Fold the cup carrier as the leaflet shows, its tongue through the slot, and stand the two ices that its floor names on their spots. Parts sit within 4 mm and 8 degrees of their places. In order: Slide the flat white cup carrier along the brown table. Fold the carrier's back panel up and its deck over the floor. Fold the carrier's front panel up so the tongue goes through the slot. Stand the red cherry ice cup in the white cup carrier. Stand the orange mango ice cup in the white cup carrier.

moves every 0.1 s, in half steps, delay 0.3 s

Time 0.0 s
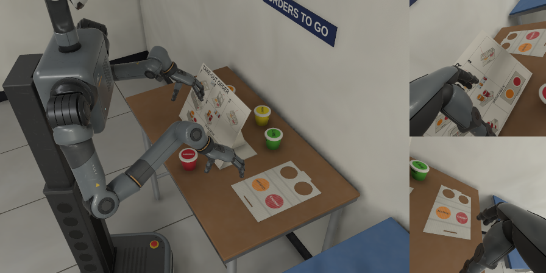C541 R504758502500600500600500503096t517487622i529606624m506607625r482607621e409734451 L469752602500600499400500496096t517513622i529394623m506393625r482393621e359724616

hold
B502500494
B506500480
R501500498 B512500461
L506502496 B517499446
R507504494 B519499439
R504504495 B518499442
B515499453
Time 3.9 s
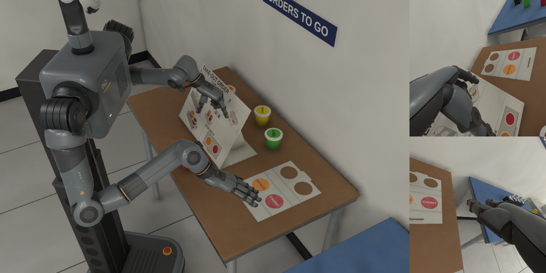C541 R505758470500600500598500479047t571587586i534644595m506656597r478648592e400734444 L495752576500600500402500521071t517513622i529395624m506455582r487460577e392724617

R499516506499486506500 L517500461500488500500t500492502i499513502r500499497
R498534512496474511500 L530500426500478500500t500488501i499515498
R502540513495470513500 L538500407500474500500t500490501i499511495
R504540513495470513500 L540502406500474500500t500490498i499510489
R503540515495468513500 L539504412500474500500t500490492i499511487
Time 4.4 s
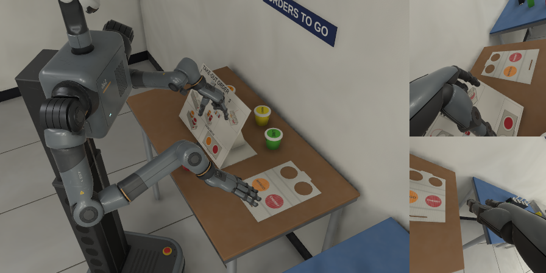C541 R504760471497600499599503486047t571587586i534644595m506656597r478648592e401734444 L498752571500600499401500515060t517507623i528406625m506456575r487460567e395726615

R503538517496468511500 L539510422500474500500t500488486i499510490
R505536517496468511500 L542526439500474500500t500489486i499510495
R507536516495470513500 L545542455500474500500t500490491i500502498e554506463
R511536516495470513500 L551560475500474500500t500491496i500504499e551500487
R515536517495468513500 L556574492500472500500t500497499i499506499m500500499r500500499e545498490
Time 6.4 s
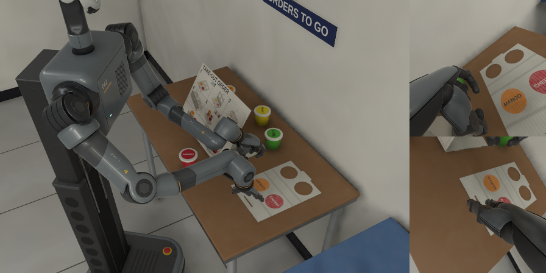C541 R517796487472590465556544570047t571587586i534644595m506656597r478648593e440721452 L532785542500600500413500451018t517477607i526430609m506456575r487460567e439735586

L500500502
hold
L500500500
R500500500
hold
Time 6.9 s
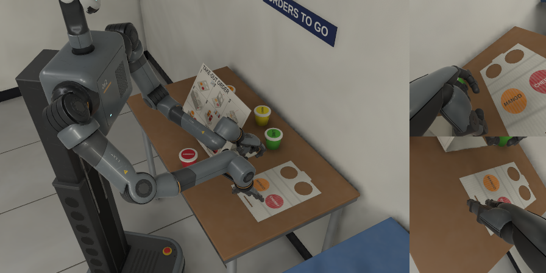C541 R517796487472590465556544570047t571587586i534644595m506656597r478648593e440721451 L532785542500600500413500451018t517477607i526430609m506456575r487460567e439735586

R500510500
R498530500
R498540498
R499536496
R496526497
R494520497
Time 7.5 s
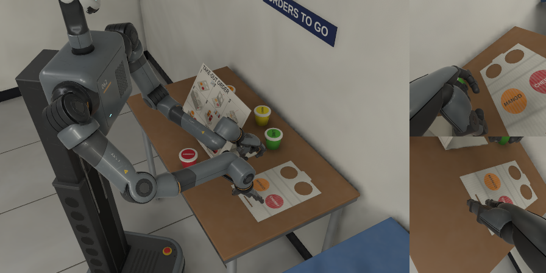C541 R517799487472590466556544570047t571587586i534644595m506656597r478648593e440721453 L532785542500600500413500451018t517477607i526430609m506456575r487460567e439735586

R497514495
R498506498
R498504500500502500500
hold
Rm500499502
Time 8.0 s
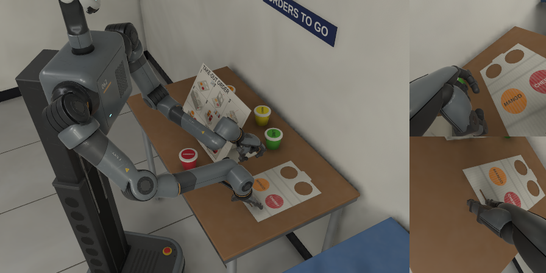C541 R516806486473590466556544570047t571587586i534644595m506657596r478648593e440722455 L532785542500600500413500451018t517477607i526430609m506456575r487460567e439735586

R491504496 L510514500500496500500
R473506491 L525538498500488500500e530490489
R456506486m500498503 L535556496500484500500e548484484
R444506482 L539560497500484498500e554480482
R437506478m500497504 L537560497500482500500e552478471
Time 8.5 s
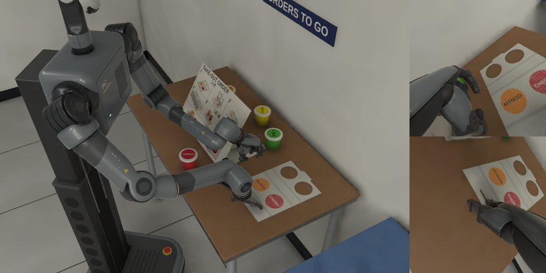C541 R515806486473590467557543570047t571587586i534644595m506658596r478648593e439723454 L533786542500600500413500450018t517477607i526430609m506456575r487460567e440735585

R433506477m500496505 L539560499500482500500e549476454
R433506477 L529544497500488500500
R433506477m500495506 L513520498500494500500
R431504477m500495507 L502504500
R431504479
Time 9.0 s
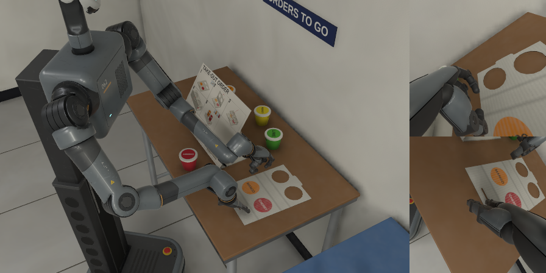C541 R501806482474591467558542570048t571587586i534644595m506658594r478648593e425727444 L543802542500600500423500437018t517477607i526430609m506456575r487460567e454729577

R433506479m500494507
R433506479m500494507
R446506482m500494507
R472506489m500495507
hold
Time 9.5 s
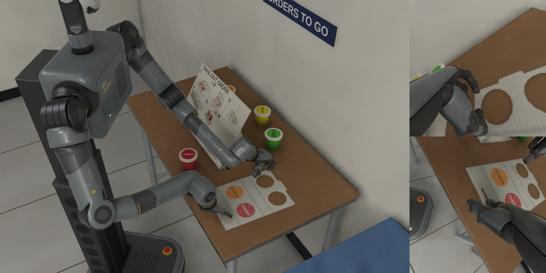C541 R484806477474591467558542570047t571587586i534644595m506658595r478648593e409728435 L545805542500600500424500435018t517477607i526430609m506456575r487460567e455728574

R496506497m500494508
hold
L507512497500502500500
Rm500494508 L516532493500508500500
L518542491500510500500
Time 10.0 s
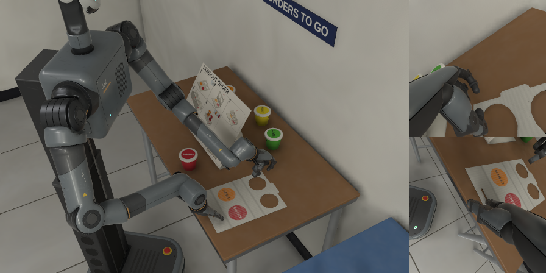C541 R478806475474591467558541570047t571587586i534645595m506657596r478648593e403728432 L545805542500600500424500435018t517477607i526430609m506456575r487460567e455728574

L515540495500506500500
L509530496498504500500
Rm500494507 L504522499
L502516500
L498510500500500500500
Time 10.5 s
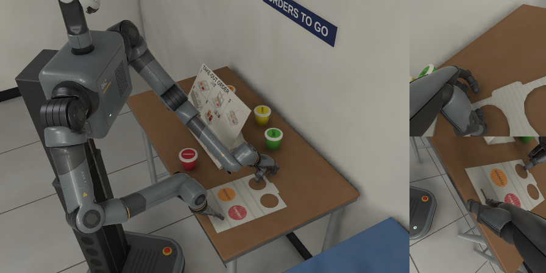C541 R478806475475591468558541570047t571587586i534645594m506656597r478648593e403728432 L548813540500600500421500439018t517477607i526430609m506456575r487460567e459725568

L498506500t501500501
hold
Rm500494506 L500504500t501496501i500504501
Lt500496501
Rm500495506 L498504500t500496500i500504500
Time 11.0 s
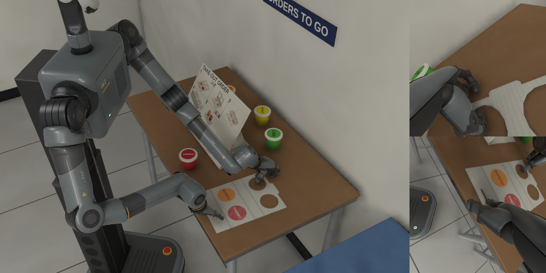C541 R478806475475591467558541570047t571587586i534645594m506656598r478648593e403728432 L549815540501600500420500440017t517477607i526431608m506456575r487460567e460724565

L498504502t500497500i500504500
L500502502i500504500
Li500504501
Lt500498501i500504501
L500504500t500497500i500504500
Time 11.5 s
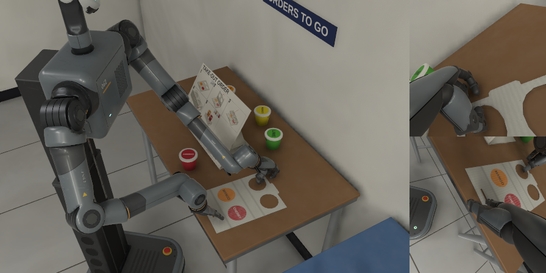C541 R478806475475591467558541570047t571587586i534645594m506656597r478648593e403728432 L549815540500600500420500440011t517473607i526435608m506456575r487460567e460724566

L500504502t500497500i500505500
Lt500497500i500505500
Rm500495507 L500502502t500502500i500504500
Li500504500
Li500504500
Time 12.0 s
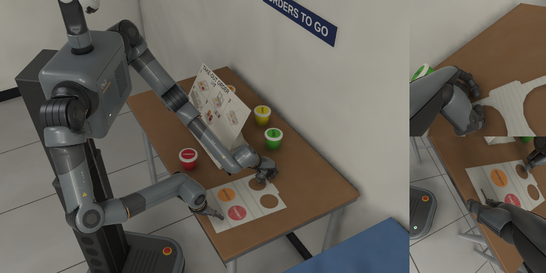C541 R478806475475591467558541570047t571587586i534645594m506656597r478648593e403728432 L549815540500600500420500440004t518469607i525442608m506456575r487460567e460724566

L500504502t500497499i500502499r500500499
Lt501492498i500505497m500500497r500500497
Rm500496505 Lt501489496i500507495
L500504500m500500497r500500497
Rm500496505 L500504500t501489496i499510494m500500497r500500497
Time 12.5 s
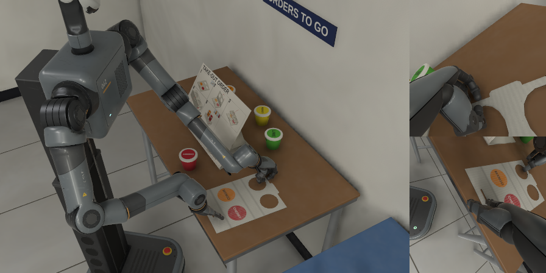C541 R478806475475591468558541570046t571587586i534645594m506656598r478648593e403728432 L549815540500600500420500440003t518471607i524447609m506456575r487460566e460724566

Rm500497504 Lm500500497r500500497
Rm500497503 Lm500500497r500500497
L500504500
Rm500497503 L502496498500500498500m500500497r500499497
Rm500497502 L500486498503500494500
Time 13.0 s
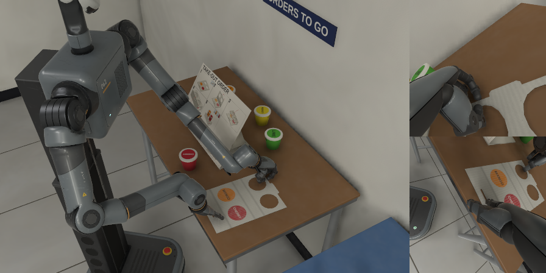C541 R478806475475591468558541570046t571587586i534645594m506656598r478648593e403728432 L549815540500600500420500439002t518469607i525446609m506456569r487460561e460724566

Rm500498501 L498472498506500489500m500500497r500499498
Rm500498501 L494456497510500481500
Rm500499499 L491444496511500476500
Rm500500498 L487440494511500472500m500499498r500499499
Rm500501497 L483440493514502470500
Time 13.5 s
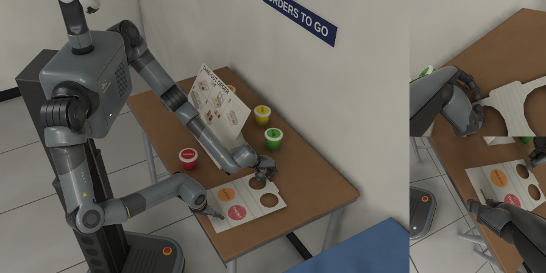C541 R478806475475591468558541571046t571587586i534645594m506655599r478648593e403728432 L549811540505600502421505439002t518469608i525446609m506456566r487459558e458726569

Rm500501496 L479440490514502470500
Rm500502495 L476442489514500468500
Rm500501496 L472442487514500468500
R498504500497500506500 L466444486514500470500
Rm500501499 L461444483514500470500e487504514
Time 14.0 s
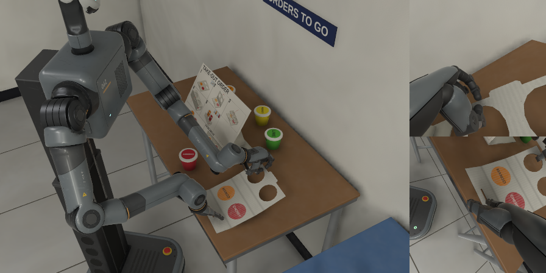C541 R478806475475591467558541570047t571587586i534645594m506657596r478648593e403728432 L545795539530594513425532442002t518469608i525447609m506455563r486458556e451731578

L468458484511500476500
Rm500500501 L485482491
Rm500499503
Rm500497505 L500502498
Rm500495508 Lt501488494i499509495
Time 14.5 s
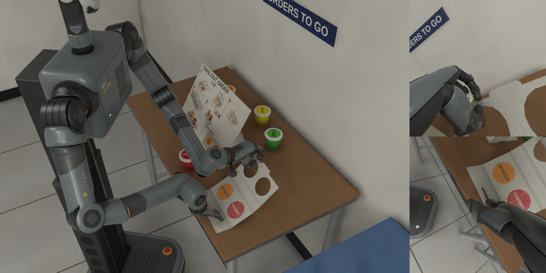C541 R477807474473590467557543570048t571587586i534645594m506659591r478648593e404728432 L538780536555580523438558446002t517470609i525447608m506455563r486458556e447733582

L508512501497502508500t501494497i500504498
Rm500495507 L521528508492502521500t500501500i500501500
R498506498m500495507 L530540512488500530500i500499500
L530542512488500532500t500503500i500498500
L529540509488500532500t500504500i501492500m500501503r500501503
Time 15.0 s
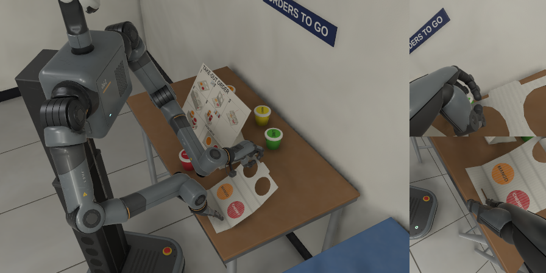C541 R477806475474591467558542570048t571587586i534645594m506658595r478648593e403728432 L538781536553582521436555446002t517469609i525447609m506455563r486458556e446733582

L525540509486500532500t500508499i501487500m500502507r500502506
Rm500495506 L521534508486500532500t500510499i501484500m500501508r500502506
Rm500495507 L515526505486502532500t500512503i502483501m500500507r500501506
L510518502484504530500t499516510i501482508m500499505r500500504
L504508501482504529500t499516514i501482515r500500503
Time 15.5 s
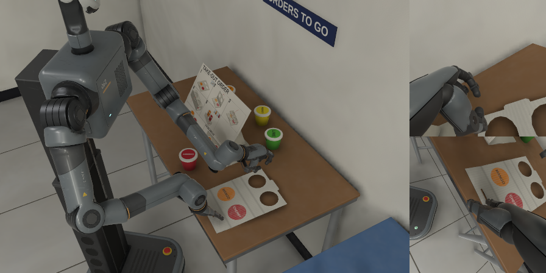C541 R478806475474591468558541570047t571587586i534645594m506657596r478648593e403728432 L545793538525596511424527441013t517476608i525436609m506457568r487459561e450731579

L502504500482506529500t500518511i501486513m500500502
L502506500482506529500t500513506i501489507r500500501
L504506501482504529500t500506502e526486505
Rm500495506 L504506499482504529500t500501500e535480509
L506506501484506530500
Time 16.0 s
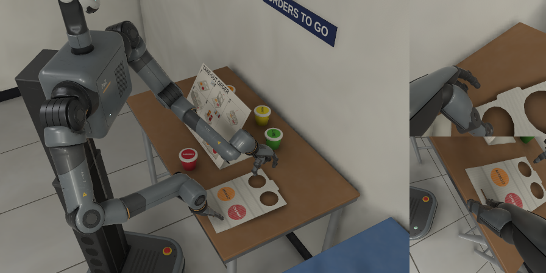C541 R478806475474591468558541571047t571587586i534645594m506657597r478648593e403728432 L545796538497600495418495443052t517501623i528408624m506456575r487460566e454729578

L506506501485506528500
L504510499485506526500
L502516500486506522500
L500520500488504518500
L500522502491504515500
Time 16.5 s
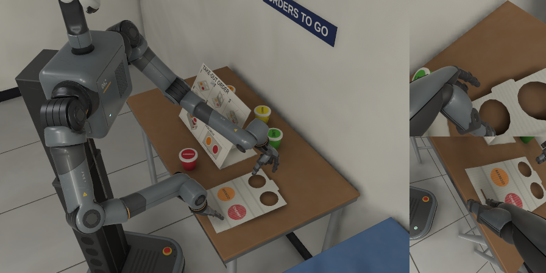C541 R478806475474591468558541571047t571587586i534645594m506657597r478648593e403728432 L545798538470593481421464450057t517504623i528404625m506456575r487460566e461724578

L500516502494504511500
hold
L500502500
hold
hold
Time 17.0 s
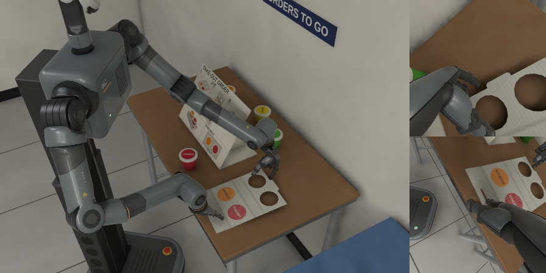C541 R478806475474591468558541571047t571587586i534645594m506657597r478648593e403728432 L545802538455586475426449457057t517504623i528404625m506456575r487460566e468719573

hold
hold
Rm500494507 L503502496
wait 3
L489506496500500502500
Rm500495507 L479506492497500504500
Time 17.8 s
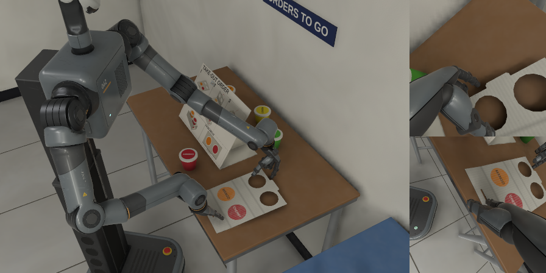C541 R478806475474591468558541571047t571587586i534645594m506656597r478648593e403728432 L545803538456586475426449457057t517504623i528404625m506456575r487460566e468719572

L477490492497502504500
L481466494498504502500
L479442492500506502500e481516537
L475426491500508502500
L466416488500510500500
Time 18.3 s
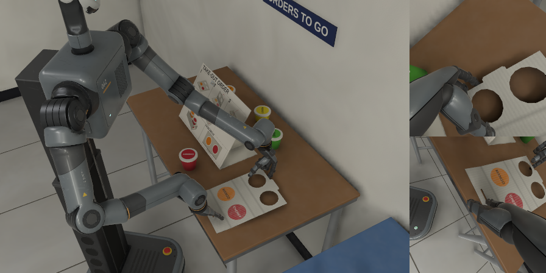C541 R478806475474591468558541571047t571587586i534645594m506656597r478648593e403728432 L541801536454585474426447458057t517504623i528404625m506456575r487460566e465721574

L456412484503510496500i500501500
Rm500495505 L447414480505510495500
L441420479506512491500i500502500
Rm500496504 L431428475507516483500
Rm500498502 L424438474510518479500i500502500
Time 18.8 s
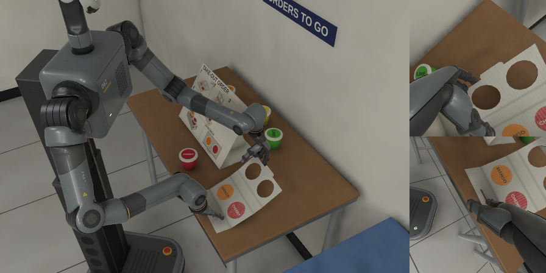C541 R478806475474591468558541571047t571587586i534645594m506656598r478648593e403728432 L531779533454586478422450463058t517504623i528402625m506456575r487460566e458726584

Rm500499501 L416450470511518476500e458514529
Rm500499500 L414464468509516471500e458512529
Rm500499500 L424482472509514475500e463510524
Rm500500499 L439498478508512479500
Rm500501497 L458520484506508479500
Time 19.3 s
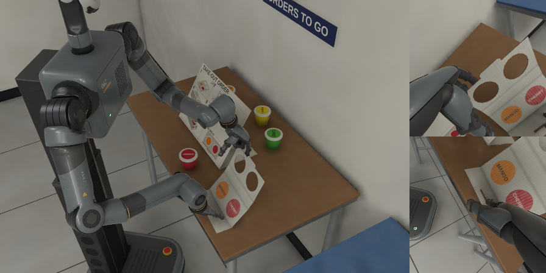C541 R478806475475591468558541571046t571587586i534645594m506655599r478648593e403728432 L511762527471595491409470472058t517504623i528404625m506456575r487460566e447731591

Rm500501497 L474538489506504479500
Rm500502496 L483550493505502485500
Rm500502496 L494550497
Rm500502495 L521530506497496508500
Rm500502495 L546508515494490519500i500502501
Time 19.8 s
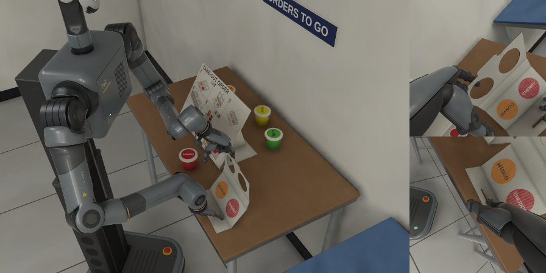C541 R478806475474591468558541571047t571587586i534645594m506657597r478648593e403728432 L499765523492600499403492478058t517504623i528403625m506456575r487460566e438733597

Rm500502495 L565496520493486527500
Rm500502495 L575494522490484531500e550490473
Rm500502495 L581494525488484530500
R502502502m500502495 L584496528489486526500
R504492511495506503500m500502495 L584496530492488521500i500499500
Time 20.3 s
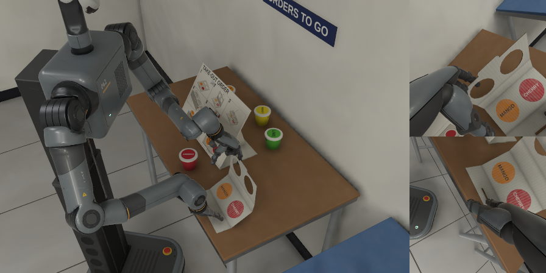C541 R477807474474591467558542570048t571587586i534645594m506659594r478648593e403728432 L509769526479598494407478471057t517504623i528404625m506456575r487460566e440733594

R509478520497512504500m500502495 L584498530493490515500
R513462519497510504500m500500498 L576524528494492511500
R520452514498506502500m500498502 L566554527496492509500
R537458519m500498503 L551574520497494507500
R558472525 L540586516497496506500
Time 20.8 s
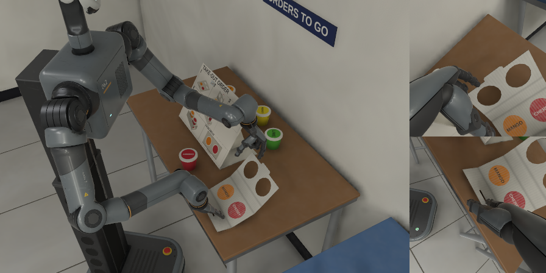C541 R478803477471590468561543567048t571587586i534645594m506659593r478648593e404728433 L531769533460590482418456463058t517504623i528404625m506456575r487460566e456728587

R574480528m500501499 L532596512497496504500
R580486531 L524594511498496502500
R581488533 L511560506
R576488530 L502520502
R545490519 L498502502
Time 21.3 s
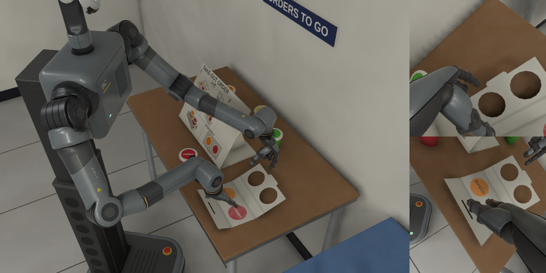C541 R493795483470590468562544565047t571587586i534645594m506656598r478648593e416728438 L543791537454586477424448461058t517504623i528404625m506456575r487460567e465722580

hold
hold
hold
hold
hold
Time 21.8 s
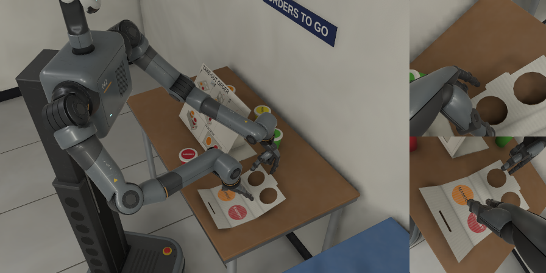C541 R506793488469590468561544565047t571587586i534645594m506657597r478648593e430726446 L544796538454586477424449461058t517504623i528404625m506456575r487460567e466721577

R509520506 L483512495
R517538509 L467520490
R519542510 L471516493
R517540509 L485508495
R513534506 L492504497500502502500
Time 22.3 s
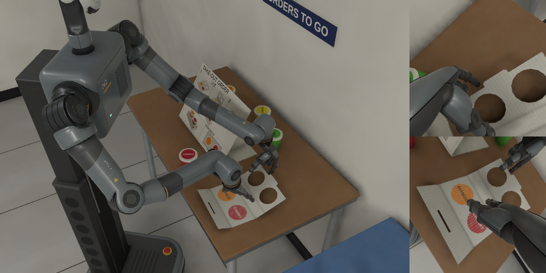C541 R507796489469590468562544565047t571587586i534645594m506657597r478648593e430726447 L541798537454586477424449461058t517504623i528404625m506456575r487460567e465722577

R508528501
R501524496 L496496499500502500500
R495520495 L491492496501502496500
R495516495 L477480492503506492500i500501500e477514526
R496512497m500498502 L463470489506510489500i500502500
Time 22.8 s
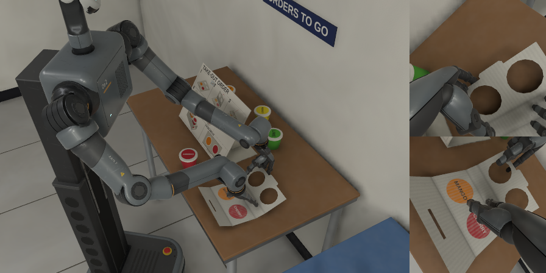C541 R511805490470590468562544566047t571587586i534645594m506657596r478648593e435725453 L538799536454586477423449461058t517504623i528403625m506456575r487460567e462724578

Rm500497503 L452464485507514485500
Rm500497504 L442464481508516481500i499504500
Rm500497505 L437474480508518477500
L435486480509520475500
Rm500496505 L436496482508520477500i500502501
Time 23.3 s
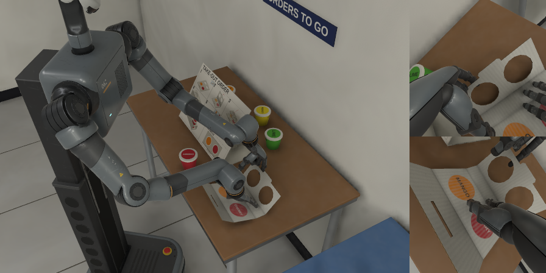C541 R510807490472591470562541566048t571587586i534645594m506658594r478648593e434725453 L529792534462591485415459466058t517504623i528402625m506456575r487460567e454729585

Rm500495506 L452502487505516485500
L479504494
Rm500495506 L496502497500502498500
hold
hold
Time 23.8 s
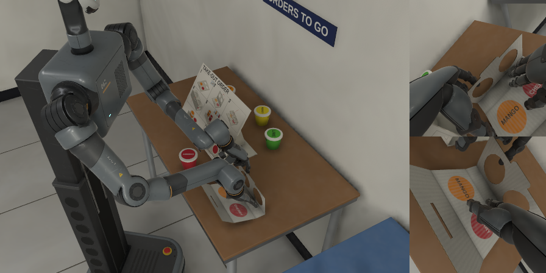C541 R510806490472591470562541566047t571587586i534645594m506657595r478648593e434725453 L514789530479598495405479479058t517504623i528403625m506456575r487460567e440734594

R493510495493500507500m500496506 L491498504500512498500
R493512493490500508500 L482496509501524496500
R493510493492502509500 L484498507501520496500i500503500
Rm500493509 L497502506500510500500
L525500509499504504500e521492506
